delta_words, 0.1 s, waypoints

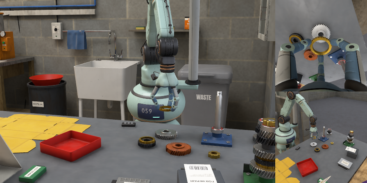R 121 352 1287, 0 100 0, 99 0 11, 58, tips 0 -39 146, 32 18 146, -31 17 146. Base. Camera 487, 0 22 98, 100 1 0

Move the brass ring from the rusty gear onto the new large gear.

R right 0 tipaway 0 close 14t500509498i489492497m510495497 B500500500
